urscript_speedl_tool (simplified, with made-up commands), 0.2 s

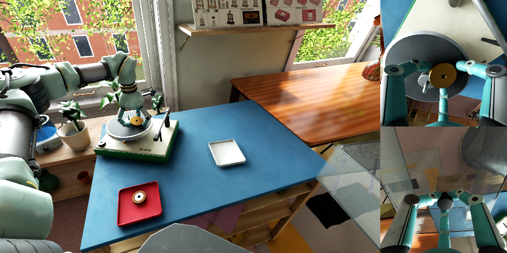R 455 231 119, 0 100 0, -91 0 41, 15, tips 0 -13 144, 14 10 144, -13 10 145. L -224 425 565, 0 100 0, 91 0 -42, 54, tips 0 36 139, 30 -17 138, -30 -17 138. Base. Head 24 38. Camera 533, 0 62 79, 100 0 0

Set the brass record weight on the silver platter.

right: speedl(in_tool([0.000, 0.000, 0.000, 0.00, 0.00, 0.00]), a=5)
right: rq_move(180)
right: set_thumb([0.000, 0.000, 0.000])
right: set_index([0.000, 0.000, 0.000])
right: set_middle([0.000, 0.000, 0.000])
left: speedl(in_tool([-0.002, 0.023, 0.000, 0.00, 0.00, 0.00]), a=5)
left: rq_move(187)
left: set_thumb([0.000, -0.025, -0.011])
left: set_index([-0.024, 0.016, -0.012])
left: set_middle([0.024, 0.011, -0.012])
set_base([0.000, 0.000, 0.00])
set_head([0.00, 0.00])
